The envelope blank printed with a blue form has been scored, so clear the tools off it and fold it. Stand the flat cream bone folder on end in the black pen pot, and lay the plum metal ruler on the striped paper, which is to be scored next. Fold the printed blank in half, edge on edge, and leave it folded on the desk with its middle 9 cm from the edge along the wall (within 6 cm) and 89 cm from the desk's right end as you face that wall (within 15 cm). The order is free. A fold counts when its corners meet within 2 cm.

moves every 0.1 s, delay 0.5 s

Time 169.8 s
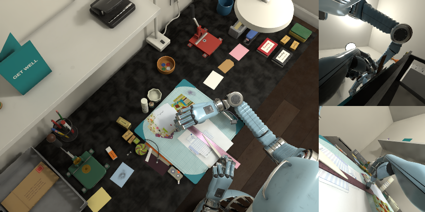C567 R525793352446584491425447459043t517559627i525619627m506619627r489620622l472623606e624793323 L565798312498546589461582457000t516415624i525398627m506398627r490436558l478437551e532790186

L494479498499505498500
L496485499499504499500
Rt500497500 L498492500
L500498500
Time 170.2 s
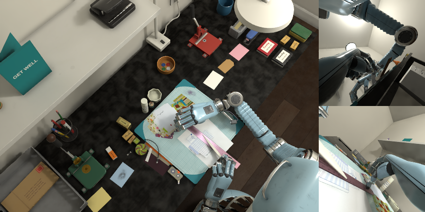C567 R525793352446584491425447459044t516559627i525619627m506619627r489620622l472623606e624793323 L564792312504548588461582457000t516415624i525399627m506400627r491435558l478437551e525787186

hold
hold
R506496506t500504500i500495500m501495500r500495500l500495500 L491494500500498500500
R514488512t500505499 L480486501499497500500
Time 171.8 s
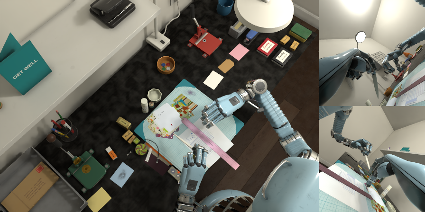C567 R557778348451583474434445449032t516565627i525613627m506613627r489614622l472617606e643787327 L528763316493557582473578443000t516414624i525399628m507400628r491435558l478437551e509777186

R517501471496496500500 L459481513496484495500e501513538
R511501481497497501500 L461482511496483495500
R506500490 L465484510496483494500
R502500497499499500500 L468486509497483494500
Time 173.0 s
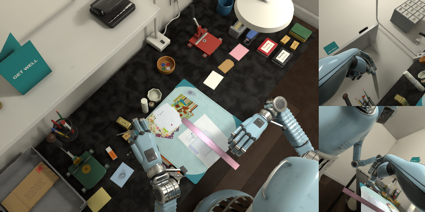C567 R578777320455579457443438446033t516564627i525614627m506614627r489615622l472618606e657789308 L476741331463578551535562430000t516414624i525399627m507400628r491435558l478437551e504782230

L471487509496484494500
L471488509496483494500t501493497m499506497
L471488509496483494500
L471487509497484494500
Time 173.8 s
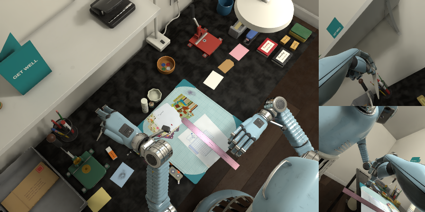C567 R578777320455579457443438446033t516564627i525614627m506614627r489615622l472618606e657789308 L450731337462590523576544452000t516414624i525400627m506400627r491435558l478437551e499762261

L480491506498489497500
L487493504499493498500
L494496501499496500500
L498499500
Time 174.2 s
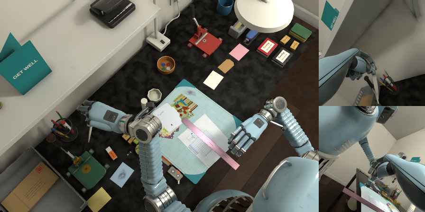C567 R578777320455579457443438446033t516564627i525614627m506614627r489615622l472618606e657789308 L437726341468594509590533471000t516414624i525400627m506400627r491435558l478437551e498745273

Lt501494497i499505498m500505498
Lt501496499i499504499m500504499
R500500500 Lt501495498
R500505500e500504501 L500506500e500507501
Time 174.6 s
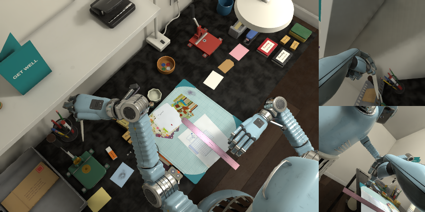C567 R578777320455579457443438446033t516564627i525614627m506614627r489615622l472618606e657789308 L430722342473596502595527483000t516414624i525400627m506400627r491435558l478437551e499734278

R500514500e502511501 L499516501500500499500e500519505
R499521500499500499500e503517501 L499525501e501529508
R500524500e503518501 L499526501e501533508
R501524499e502518500 L500523500t501493497i499505498e501532508
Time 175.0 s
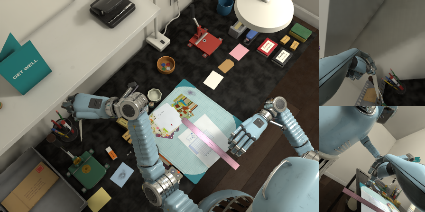C567 R578777320455579457443438446033t516564627i525614627m506614627r489615622l472618606e657789308 L429723342472596501595528484000t516415624i525400627m506401627r491435558l478437551e499734278

R500521500e502518500 L501519499t501495498i500504499e501529508
R500515500e502516502 L502512499t501494497i499505498e501524509
R501506499501500501500e502510502 L502503498500500501500t501493497i499506498m500505498e502513508
Lt501492497e503504504
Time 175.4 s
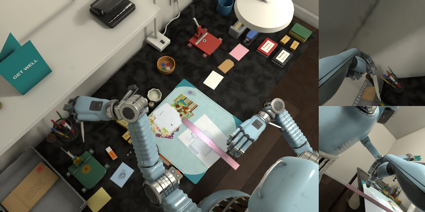C567 R577785320456579457443438446033t516564627i525614627m506614627r489615622l472618606e658795308 L429731343473596501595527484000t517414624i525399627m506401627r491435558l478437551e499746281

L501497499t501494498i499504499m500504498
R500501500 Lt501495498m500503499
hold
Li500504499
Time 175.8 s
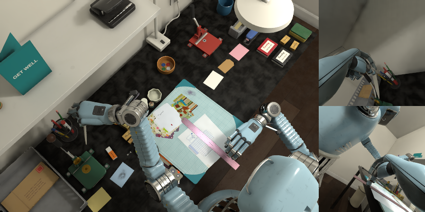C567 R578793320456579457443438446033t516564627i525614627m506614627r489615622l472618606e659802308 L429739343473596501595527484000t517414624i525400627m506401627r491435558l478437551e500757284

R498505497 L500500502500503500500
R495511494 L500501506500507499500e495501496
R495513493 L501501510500511499500e490501492
R495512493 L501501513500514499500e491502492
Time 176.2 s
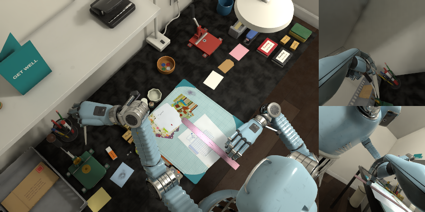C567 R578793320455579457443438446033t516564627i525614627m506614627r489615622l472618606e659801308 L429738343472596501595528484000t517414624i525400627m506400627r491435558l478437551e500756285

R495509494 L501502514500516499500t500494497i499505498m500504498
R495506494 L500503514500517498500t500493497m500505498
R495504494 L498502514500517498500t501492497i499506498
R495504494 L495502514500517499500
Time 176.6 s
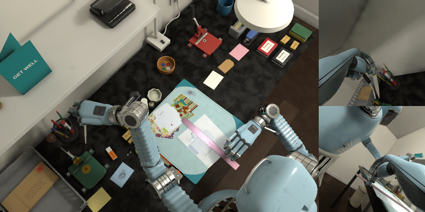C567 R576796319455579457443438446033t516564627i525614627m506614627r489615622l472618606e658803306 L430738345473596503593527477000t517414624i526400627m506400627r491435558l478437551e498757283

L491502516500517499500
R499501499 L486502519500517498500
L481502520500516498500
L478502519501516499500
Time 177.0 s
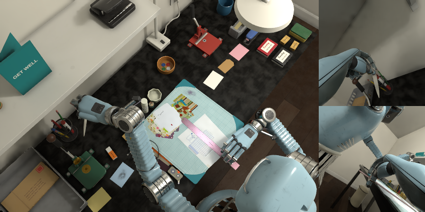C567 R574800316455579457443438446033t516564627i525614627m506614627r489615622l472618606e656804304 L430739351476597509585525454000t516414624i526400627m507401627r491435558l478437551e496757281

L479502515501514499500
L482501510501511500500
L487502504502506500500
L489503498501502500500
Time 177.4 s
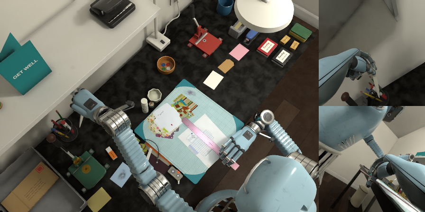C567 R573801315455579457443438446033t516564627i525614627m506614627r489615622l472618606e656805303 L425740360482597513571522433000t517414624i526400627m507400627r491435558l478437551e492749280

L490504495
L491503493t501493497
L495502495i498505499
L498501498t501495498i499504499m500504499
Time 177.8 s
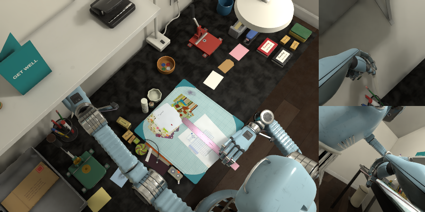C567 R573801315455579457443438446033t516564627i525614627m506614627r489615622l472618606e656805303 L417741366486598516557521421000t517414624i526400627m507400627r491435558l478437551e489737279

hold
hold
Rt500504500i500496500m500496500r500496500l500497500 L498505498
Rt500505502i500495500m500495500r500495500l500495500 L496511496
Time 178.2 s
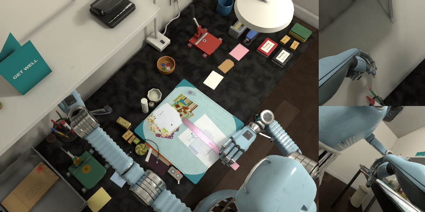C567 R573801315455579457443438446033t516564627i525614627m506614627r489615622l472618606e656805303 L413743364486598516557521421000t517414624i526400627m507400627r491435558l478437551e488736277

Rt500505502i500495500m500495500r500495500l500495500 L495513495
Rt500506499i500495500m500495500r500495500l500495500 L495512495
Rt500505498i500495500m500495500r500495500l500495500 L494513494
Rt500513497i500495500m500495500r500495500l500495500 L493515494
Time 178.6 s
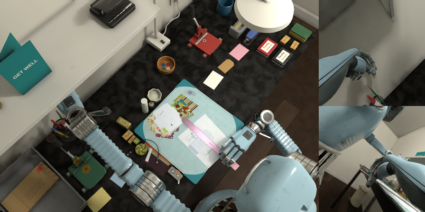C567 R573801315455579457443438446033t516564627i525614627m506614627r489614622l472618606e656805303 L413743364486598516557522421000t517414624i526400627m507400627r491435558l478437551e488736277

Rt500497501i500495500m500501500r500495500l500495500 L493516494
Rt500496501i500498500m500499500r500495500l500495500 L493516494
Rt500501500i499495499m500497499 L493516494
Rt500507498r500498500 L493516494
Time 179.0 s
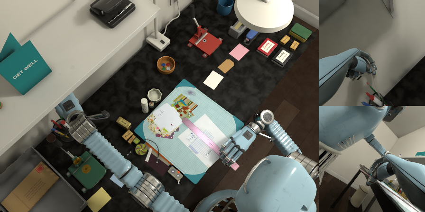C567 R573801315455579457443438446020t516571628i525607627m506608627r489608622l472611606e656805303 L411749362486598516557522421000t517414624i526400627m507400627r491435558l478437551e487740276

Rt500503499i500499499m500499499 L494514494
Rt500498500 L495513494
Rt500498500 L495511496
Rt500498500i500501500 L496508497
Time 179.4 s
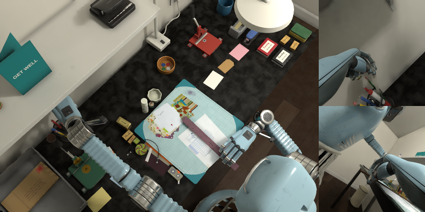C567 R573800315455579457443438446015t516573628i525603628m506606628r489603623l472604606e656805303 L407756359486598516557521421000t517414624i526400627m507400627r491435558l478437551e486744274

R500500499t500497500i500502500m500501500r500499500 L497508497
L497508497
R500500500
hold
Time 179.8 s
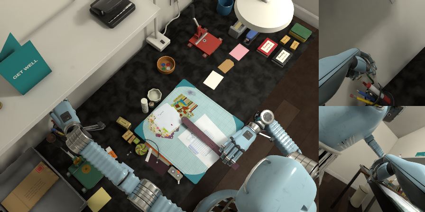C567 R573800315455579457444438445010t516576627i525602626m506604626r489602623l472604606e656805303 L404763357486598516557521421000t517414624i526400627m507400627r491435558l478437551e485747272

hold
hold
Lt500497499i499502499m500502499
Lt500501500i500501500m500501500
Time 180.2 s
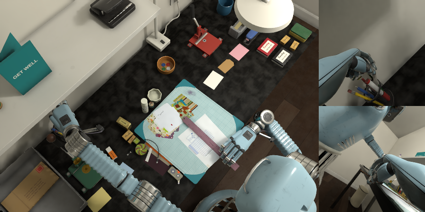C567 R573800315455579457443438445015t516573627i525604626m507605626r489602622l472604606e656805303 L403766355486598516557521421000t517414624i526400627m507400627r491435558l478437551e485748271

L500500500t500502500i500498500m500498500
Lt500505501i500496500m500496500
Lt500505501i500495500m500495500
Lt500504500i500497500m500497500r500500501l500500501
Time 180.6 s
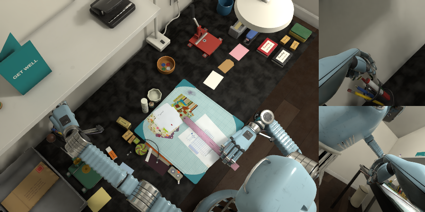C567 R573800315455579457443438446015t516573627i525604626m507605626r489602622l472604606e656805303 L403766355486598516557521421000t517414624i526400627m507400627r491435558l478437551e485747271

Lt500504500i500499500r500503504l501502504
Lt500505501r500503506l501501504
Lr500501508l501501507
Lt499503501
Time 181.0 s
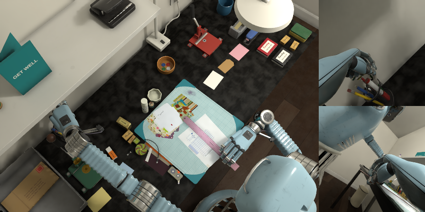C567 R573800315455579457443438446015t516573627i525604626m507605626r489602622l472604606e656805303 L403766356486598516557521421005t517418625i526397627m507397627r491435558l478437551e485747271

Lt499502500r500500503l501499504
Lr500500503l501500502
L502495501t500501500l501500502
L506487504r500500503
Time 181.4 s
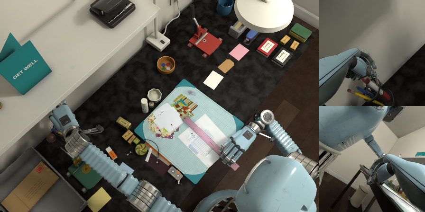C567 R573800315455579457443438446015t516573627i525604626m507605626r489602622l472604606e656805303 L403766356486598516557522421012t517424626i526395627m507395627r491438563l479439555e485747271

L510481507r500499502l501500502
L511479507
L516481505
L526484501r499500501
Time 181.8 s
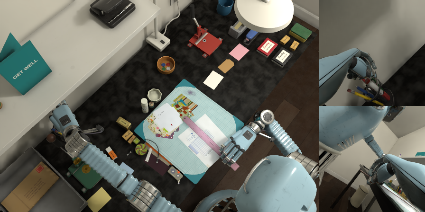C567 R573800315455579457443438446015t516573627i525604626m507605626r489602622l472604606e656805303 L403766356486598516557521421014t516426626i526395627m507395627r491438569l479439560e485747272

L537490498501501500500
L547495496502504500500
L551502494503507501500
L552509493504509501500
